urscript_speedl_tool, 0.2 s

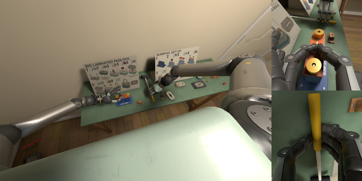R 146 723 402, -38 92 -3, -89 -38 -25, 12, tips 0 -15 145, 23 16 146, 0 15 147, -23 15 147. L -118 645 341, 89 31 33, 34 3 -94, 0, tips 0 7 144, 23 -78 145, 0 -6 146, -23 -78 145. Base. Head -16 58. Camera 1600, 0 85 52, 100 0 0

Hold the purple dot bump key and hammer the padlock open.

speedl(in_tool([-0.002, -0.016, -0.024, -0.76, 0.02, 0.02]), a=5) # right
rq_move(255) # right
set_thumb([0.000, 0.000, 0.000]) # right
set_index([0.000, 0.000, 0.000]) # right
set_middle([0.000, 0.000, 0.000]) # right
set_ring([0.000, 0.000, 0.000]) # right
speedl(in_tool([0.000, 0.000, 0.002, 0.00, 0.00, 0.00]), a=5) # left
rq_move(255) # left
set_thumb([0.000, 0.000, 0.000]) # left
set_index([0.000, 0.000, 0.000]) # left
set_middle([0.000, 0.000, 0.000]) # left
set_ring([0.000, 0.000, 0.000]) # left
set_base([0.000, 0.000, 0.00])
set_head([0.00, 0.00])
